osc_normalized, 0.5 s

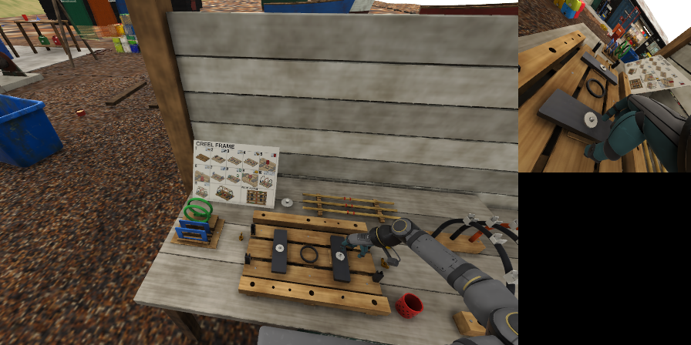R 469 -114 84, 0 1 -100, 35 94 1, 31, tips 13 9 105, 13 68 105, 5 36 62. Base. Camera 23 169 814, 75 10 -65, 13 -99 0

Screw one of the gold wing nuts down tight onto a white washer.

[0.034, -0.566, -0.047, -0.011, -0.003, -0.128, 0.54, 0.000, 0.016, -0.001, 0.000, -0.015, 0.000, 0.000, 0.006, -0.001, 0.000, 0.000, 0.000]
